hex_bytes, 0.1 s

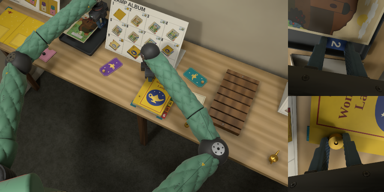R -1 1155 713, 0 100 0, -6 0 -100, 24. L -276 1127 1059, 1 100 0, 53 0 85, 31. Base. Camera 1193, -3 89 46, 100 3 0

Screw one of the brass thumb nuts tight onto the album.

8008008007FE7FBA87DBF800800800800800800FFF800800800
